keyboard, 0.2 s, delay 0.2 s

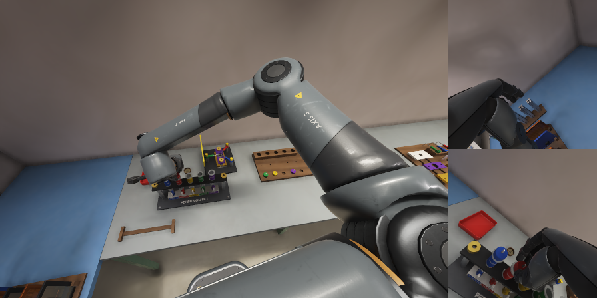R -197 525 334, 3 100 1, -16 0 99, 16, tips 16 33 123, 25 65 124, 6 67 124, -13 42 57. L -663 365 25, -1 100 0, 100 1 7, 96, tips 17 13 122, 29 -106 123, 6 -107 125, -18 -107 121. Base. Head -17 48. Camera 721, 0 74 67, 100 0 0

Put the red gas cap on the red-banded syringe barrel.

R> f1 x15 ring 0 2 0
